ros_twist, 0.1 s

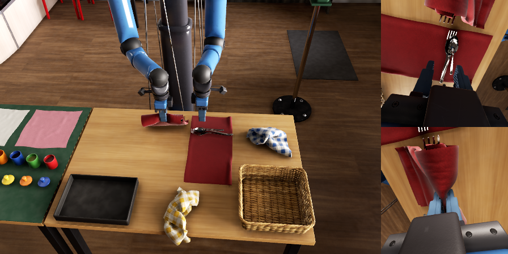R 409 8 123, 0 0 -100, 100 1 0, 11. L 397 181 137, 0 0 -100, -100 0 0, 40. Base. Camera 1457 268 1156, -69 -9 -72, -10 99 -3

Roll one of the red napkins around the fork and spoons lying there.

right_twist: {linear: {x: 0.093, y: 0.004, z: 0.082}, angular: {x: 0.00, y: 0.00, z: -0.04}}
right_gripper: {position: 0.008}
left_twist: {linear: {x: 0.000, y: 0.000, z: 0.000}, angular: {x: 0.00, y: 0.00, z: 0.00}}
left_gripper: {position: 0.040}
cmd_vel: {linear: {x: 0.000, y: 0.000}, angular: {z: 0.00}}
